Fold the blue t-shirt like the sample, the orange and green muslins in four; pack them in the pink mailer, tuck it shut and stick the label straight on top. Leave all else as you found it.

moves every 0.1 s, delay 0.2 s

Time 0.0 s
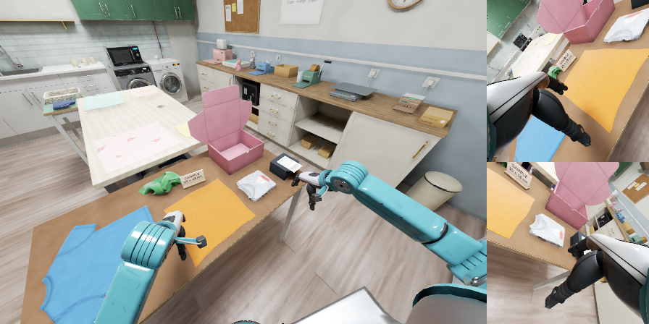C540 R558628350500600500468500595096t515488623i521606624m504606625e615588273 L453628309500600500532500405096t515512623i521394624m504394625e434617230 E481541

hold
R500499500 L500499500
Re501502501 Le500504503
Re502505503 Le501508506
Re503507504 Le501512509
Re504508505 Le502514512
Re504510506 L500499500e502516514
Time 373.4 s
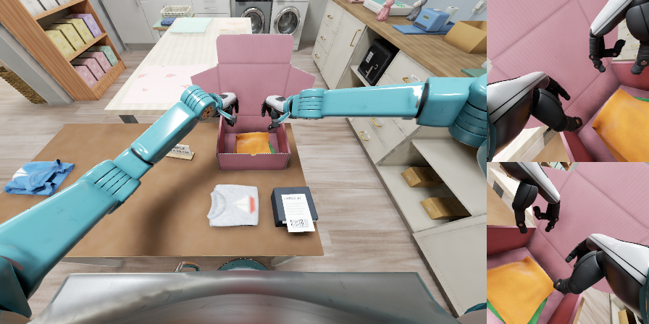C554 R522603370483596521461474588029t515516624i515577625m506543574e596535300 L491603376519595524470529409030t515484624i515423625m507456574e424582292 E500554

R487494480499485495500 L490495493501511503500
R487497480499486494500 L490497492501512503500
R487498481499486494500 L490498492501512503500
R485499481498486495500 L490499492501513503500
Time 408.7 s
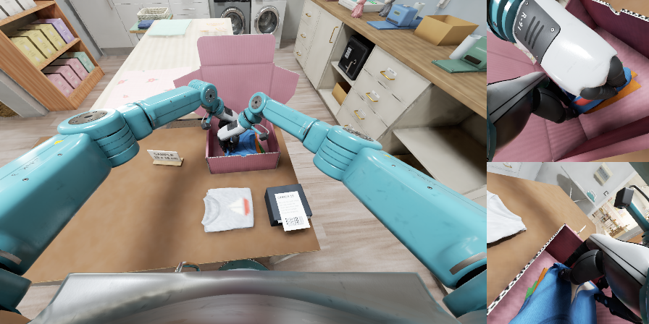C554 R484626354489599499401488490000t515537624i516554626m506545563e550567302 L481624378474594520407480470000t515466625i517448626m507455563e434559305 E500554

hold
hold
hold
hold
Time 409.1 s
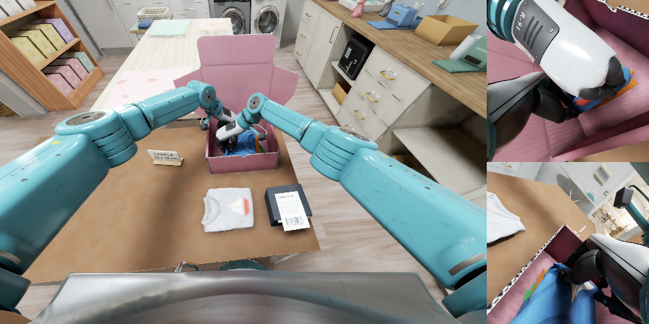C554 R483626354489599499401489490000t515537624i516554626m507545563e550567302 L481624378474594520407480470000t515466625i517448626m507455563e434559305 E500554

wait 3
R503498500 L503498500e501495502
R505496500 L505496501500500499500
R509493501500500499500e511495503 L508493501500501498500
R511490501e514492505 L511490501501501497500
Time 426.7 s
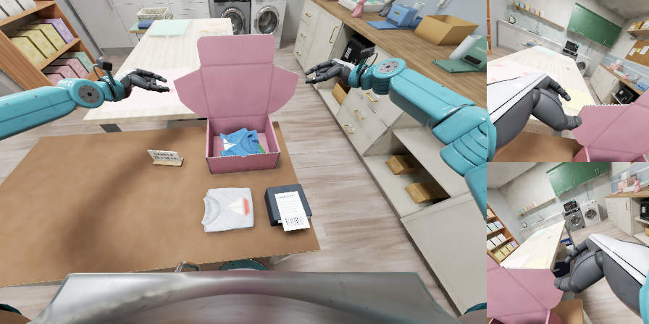C554 R560576399412543522524500597024t515520624i515574625m507543574e604554293 L433576386582543539542501409025t515481624i515426625m506456575e381544278 E500554

hold
hold
R497500499 L503501500
R492501499 L508501500
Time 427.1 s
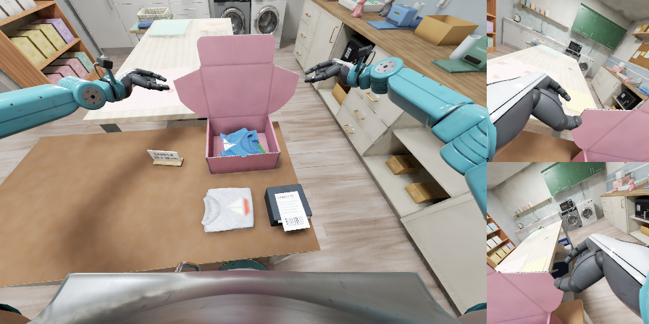C554 R559576399412543522524500597024t515520624i515574625m507543574e604553294 L432576386582542539543500410025t515481624i515426625m506456575e381543278 E500554

R487502498 L514502501
R483503498500500501500e501497500 L517503502
R481503497 L518503502
R482503497 L518503502
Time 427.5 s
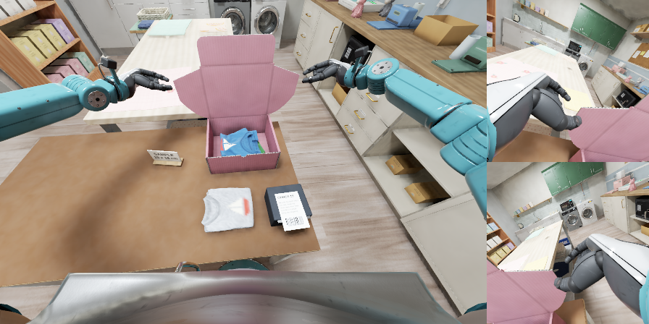C554 R554576399412542522524500597024t515520624i515574625m507543574e604553294 L437576387582542539543500410025t515481624i515426625m506456575e382547279 E500554

R486502498501500500500 L515502502
R490501499 L510502501
R494501499 L505501500
hold
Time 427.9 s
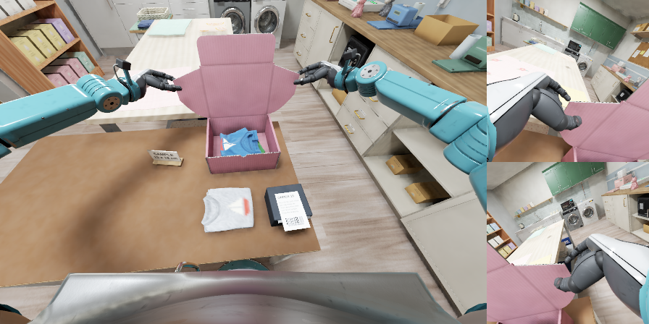C554 R549577398412542522524500597024t515520624i515574625m507543574e604552294 L443577387582542539543500410025t515481624i515426625m506456575e384551281 E500554

hold
hold
Rt500505500i500496500 Lt500495500i500504500
hold
Ri500496500 Li500504500
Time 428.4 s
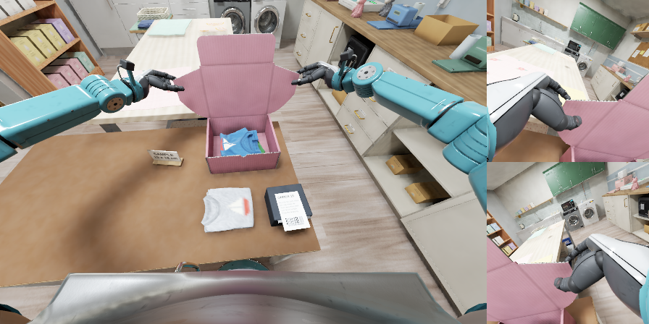C554 R548577397412542522524500597023t515520624i515573625m507543574e604552294 L444577387582542539543500410024t515480624i515426625m506456575e384551281 E500554

Rt500504500i500496500 Lt500496500i500504500
Ri500496500 Lt500497500i500504500
Rt500503500i500496500 Lt500497500i500504500
Rt500503500i500496500 Lt500497500i500504500
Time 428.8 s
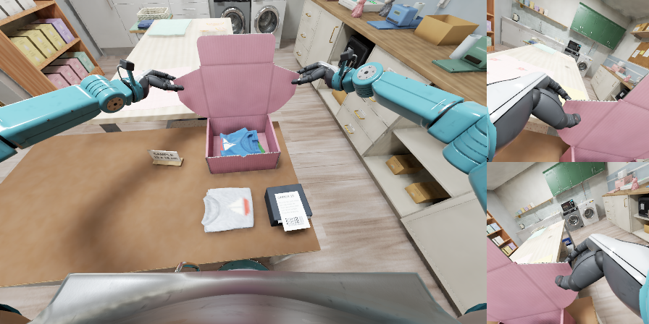C554 R548577398412542522524500597016t515525624i516569625m507543574e604552294 L444577387582542539543500410017t515475624i516431625m506456575e384551281 E500554

Rt500503500i500496500 Lt500497500i500504500
Rt500503500i500496500 Lt500496500i500504500
Rt500503500i500496500 Li500504500
Rt500503500i500496500 Lt500496500i500504500
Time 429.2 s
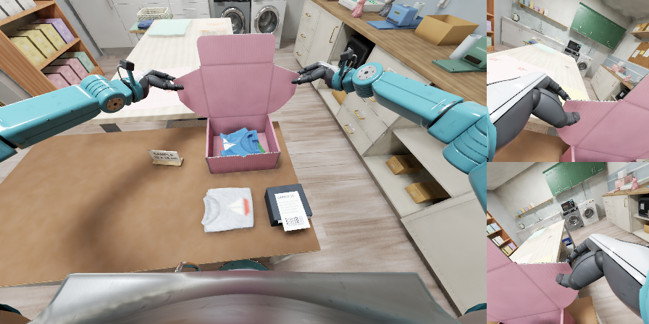C554 R548577398412542522524500597010t516529624i516564625m507543574e604552294 L444577387582542539543500410010t516471624i516436625m506456575e384551281 E500554

Rt499504500i500496500 Lt499496500i500505500
Ri500495500 Li500505500
Rt499504500i500495500 Lt499496500i500505500
Rt500504500i501495500 Lt500496500i500505500
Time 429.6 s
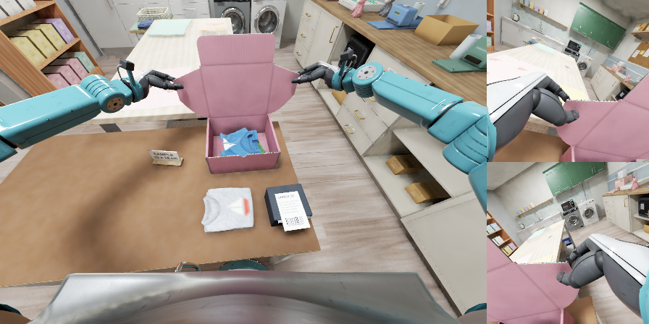C554 R548577398412542522524500597003t515533624i516559625m507543574e604552294 L444577387582542539543500410003t515467624i516441626m506456575e384551281 E500554

Rt500504500i500495500 Lt500496500i500505500
Rt501504500i501495500 Lt501496500i501505500
Rt500504500 Lt500496500
Rt500502500i500498499 Lt500499500
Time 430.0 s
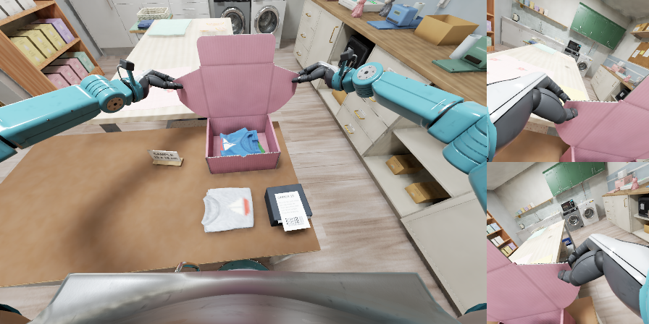C554 R548577398412542522524500597000t515537624i516554626m507543574e604552294 L444577387582542539543500410000t515463624i516446626m506456575e384551281 E500554

Rt501504499i501494498 Lt500495498i501507497m500500499
Rt501508497i502490496m500500497 Lt501491497i502511496m500500497
Rt502514495i502488495 Lt501488495i502512495
Ri501491497m500500497 Lm500500497
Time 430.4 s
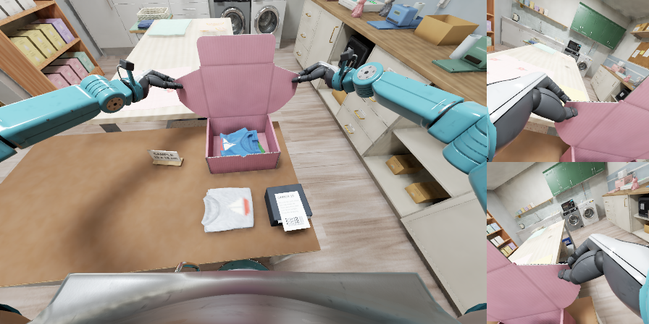C554 R548577397412542522524500597000t515535625i517550625m507543573e604552294 L444577387582542539543500410000t515462624i517448625m506456573e384551281 E500554

Rt501514495i501493497m500500497 Lm500500497
Rm500500497 Lm500500497
Lt502489497m500500497
Rm500500497
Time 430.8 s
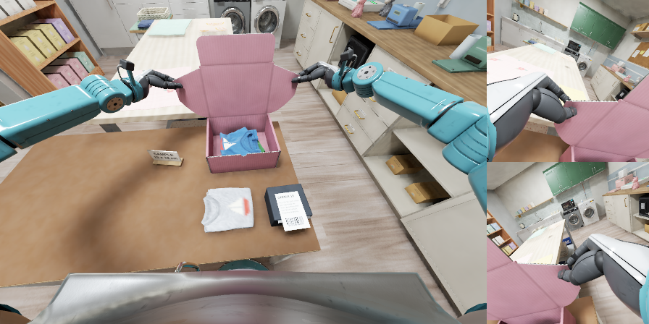C554 R548577397412542522524500597000t515535625i517549625m507544569e604552294 L444577387582542539543500410000t515462624i517449625m506456569e385551281 E500554

Lm500500497
Rm500500497
hold
Rm500500497 Lm500500497
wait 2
Ri501494497m500501499 Lm500499499
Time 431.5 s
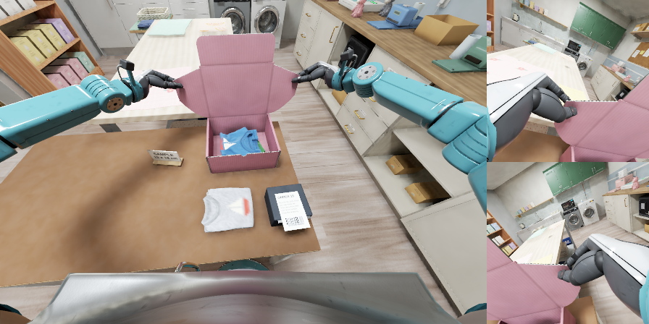C554 R548577397412542522524500597000t515535624i517549625m507544564e604552294 L444577387582542539543500410000t515461624i517448625m506456565e384551281 E500554

hold
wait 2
Re499506499
R500500500e498512498
Re498514498
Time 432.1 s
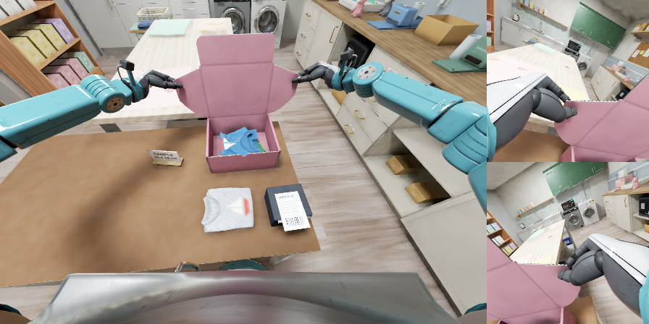C554 R548577397412542522524500597000t515535624i517549625m507544563e604553294 L444577387582542539543500410000t515461624i517448625m506455563e385551281 E500554

Re497515498
Re496515498
Re495516498 L500499500
Rt502514496i501494498e493516498
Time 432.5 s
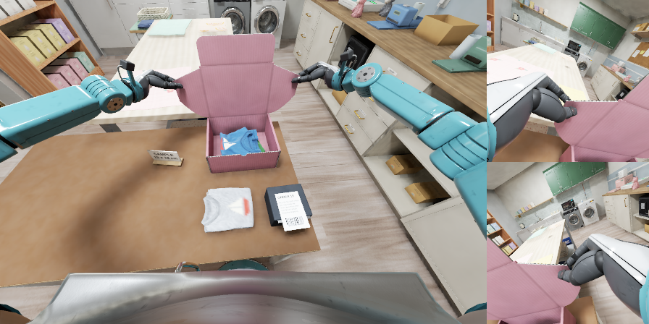C554 R548577397412542522524500597000t515535624i517549625m507544563e602559293 L444577387582542539543500410000t515461624i517448625m506455563e385551281 E500554

Re492517499
Re491516499
R500501498500502499500e496513497 L501501498
R500500496500504499500t502514495i501493497e503508495 L501500495500499500500
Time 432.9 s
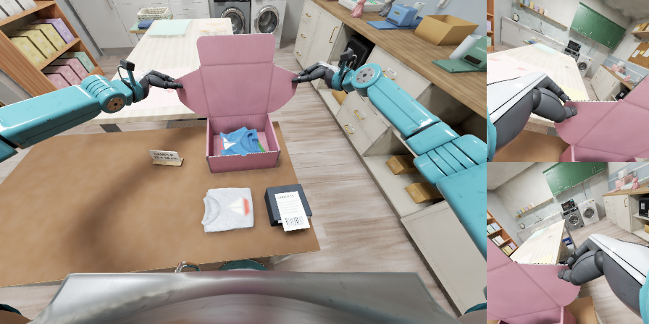C554 R548577397412542522524500597000t515537624i517550625m507544563e599566293 L444577387582542539543500410000t515461624i517448625m506455563e385551281 E500554

R500500494500505500500 L502500492500497500500
R499500493500504500500 L502499492500496501500
R499500492500505500500 L503500492500495500500t503489496
R498500491500505500500 L503500491500495500500
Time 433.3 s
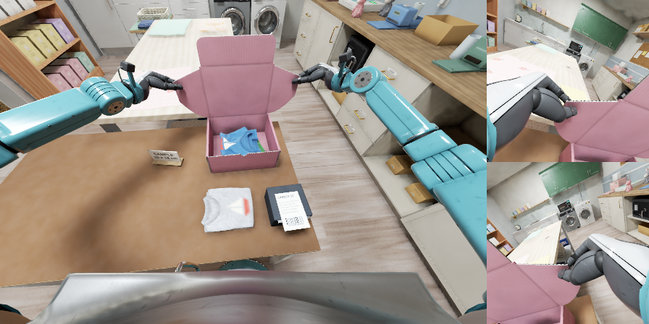C554 R548577395414543527530500596000t515536624i517550625m507544563e601568290 L445577385580543542547500412000t515461624i517448625m506455563e383555279 E500554

R498500490500506500500 L505501490500495500500
R497500489500507500500 L506500490500494500500
R494501488500507500500 L507501489500493500500
R493500488500507500500e504508492 L508500489500492500500
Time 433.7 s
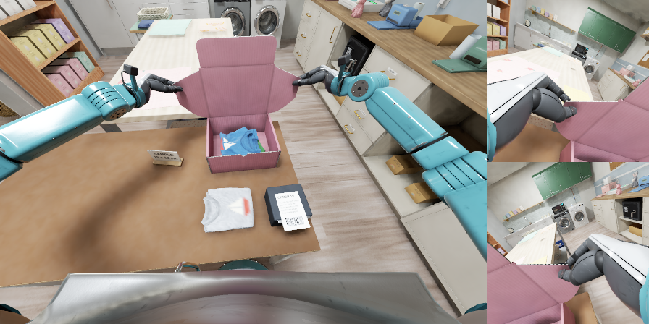C554 R548577392416543534538500593000t515537624i517550625m507544563e606570286 L445577381576543549554500416000t515460624i517448626m506455563e383560276 E500554

R492500488501509500500e501511492 L511500488500491499500
R491500487501510500500e496516492 L513500488500491499500
R490500487500511500500 L514500488500490500500
R489500487500511500500 L514501488500489500500
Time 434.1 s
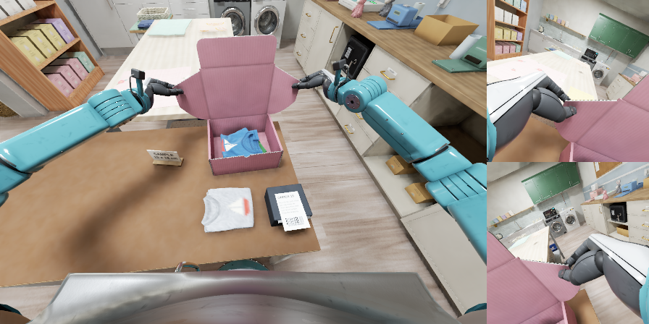C554 R546577387421543545549500587000t515538624i517550625m507544563e607574282 L448577377569543559565500424000t515460623i517447626m506455563e384564275 E500554

R488501487500511500500 L515502489500489500500
R488501487500512500500 L515501489500489500500
R487501487500512500500 L517501489500489500500
R487501488500512500500 L517502490500488500500t504491497
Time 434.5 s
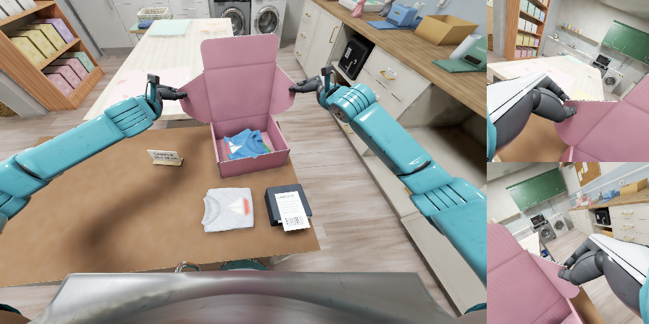C554 R543577382430543558563500577000t516537624i517550625m507544563e602582280 L452578372558543569577500436000t515460623i517447626m506455563e388570277 E500554

R486502489500512501500 L518503491500488500500
R485502489500511501500 L518503492500488499500
R484503489500511500500 L518503493501489500500e526510515
R484503490500510500500 L518504493501489500500
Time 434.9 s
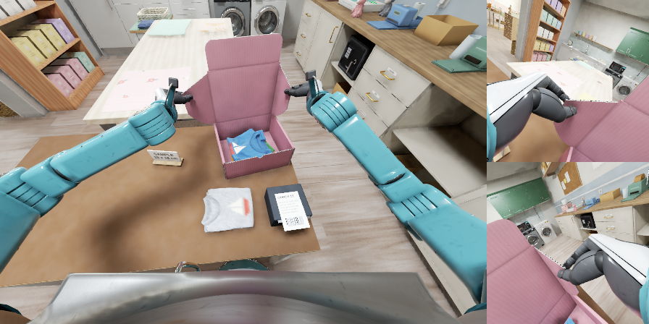C554 R538578377443541571578500563000t517536624i517551625m507544563e593589280 L458578368544541580588500452000t515460623i517447626m506455563e398576282 E500554

R484504491500509500500 L518504494500490500500
R485504492500508501500e480506504 L517504495500491500500
R486504492500507501500 L515505496500492500500
R486504493500507500500 L514505497500492500500
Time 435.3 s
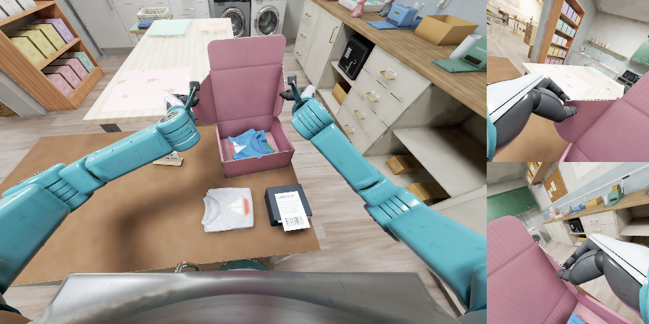C554 R534578374453540579586499552000t518537624i517552626m507544563e584593281 L462578366533540585593500464000t516460623i517447626m506455563e408579287 E500554

R487505493500506500500 L512505496500493500500e525512503
R488506493499505500500 L511506496500494500500e524513500
R490506494499504501500 L510506496500495500500e520511500
R492505495500503501500 L509505496500496500500e517509499
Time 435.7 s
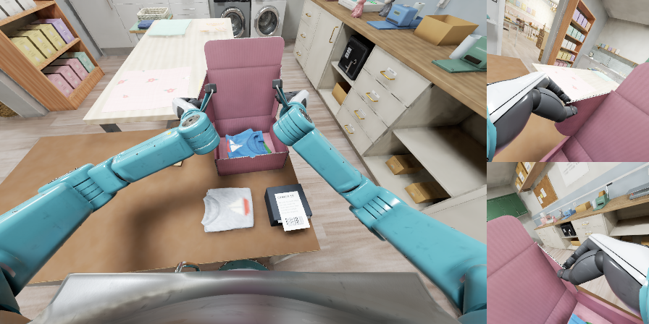C554 R531579371462539584591499542000t517537624i517552626m507544563e577595282 L466580364523539589597500475000t517461624i517448626m506455563e417583289 E500554

R493506496499502500500 L506505497500497500500e513509498
R494505496499501500500t499514495 L504505498e510508497
R495505497 L503505499499499501500e506506497
L503503501499500501500
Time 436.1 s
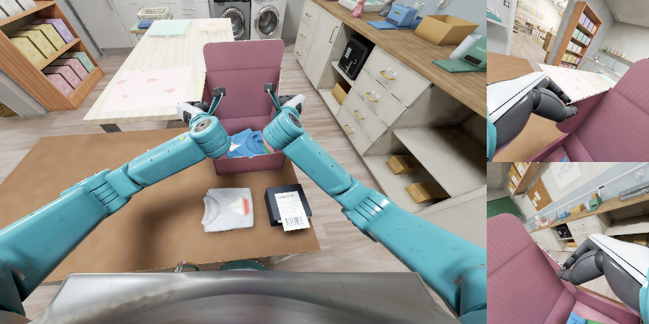C554 R529580370467538586593500536000t517537624i517552626m507544563e574596281 L468581362519538591598500480000t517461624i517448625m506455563e422587288 E500554

L502503501
L502503501t501490497
hold
hold
R497503501498497499500 L504503501499502500500
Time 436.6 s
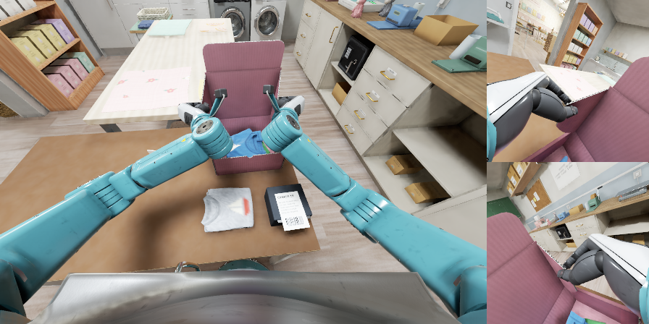C554 R529581369467538586593500536000t517537624i517552626m507544563e574596281 L468581362518538591598500481000t517461624i517448625m506455563e423588288 E500554

R498503501497496499500 L506503501499503500500e503505497
R498503500 L507503501e507507496
R497504499 L508504500e509507496
R497505499499498500500t498514495i502490496 L509504499e510507496
R498505498 L509505499t500489496e510507496
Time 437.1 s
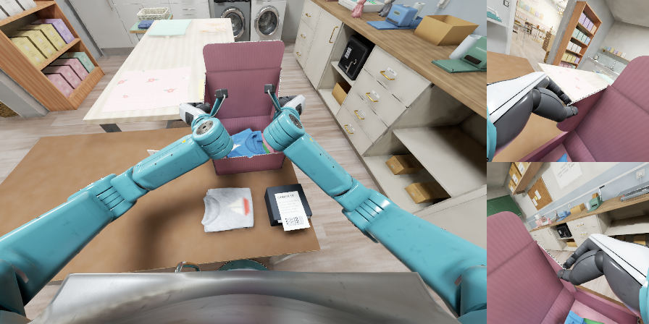C554 R530581369465539585592500538000t517537624i517552626m507544563e575596281 L470581362520538590598500479000t517462624i517448625m506455563e425590286 E500554

R498506497 L509505499e509507495
R498506497499498500500 L508506498500501500500e508507495
R497507496 L508506498e506506495
R498507495499498500500 L507507497
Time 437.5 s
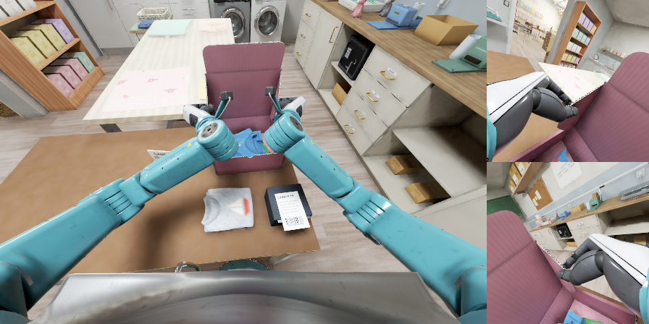C554 R530582368465539585592500538000t516536624i517552626m507544563e576597280 L473582361520538590598500479000t517462624i517448625m506455563e429593284 E500554

R498508494500498501500 L506508496500502500500
R498509493 L506509495500502500500e503509492
R498511492 L505510494e505511489
R498512491499498500500 L506511493500502500500e504511488
